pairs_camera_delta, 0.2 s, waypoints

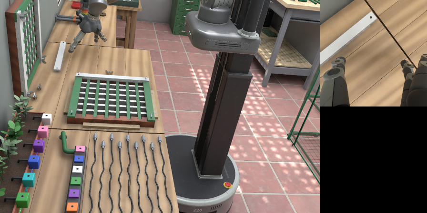R -403 -336 1841, -38 63 68, 58 -42 70, 152, tips 0 -93 176, 30 124 157, 0 90 178, -30 122 159. Base. Camera 1600, 13 -83 -54

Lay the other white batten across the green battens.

position x=+1 y=+0 z=+0 rotation rx=+0.0 ry=+0.1 rz=-0.1 grip=-1 thumb thumb_x=+0 thumb_y=-1 thumb_z=-1 index index_x=+0 index_y=-1 index_z=+0 middle middle_x=+0 middle_y=+0 middle_z=+0 ring ring_x=+0 ring_y=+3 ring_z=-3 | base forward=+23 left=+0 turn_left=+0.0
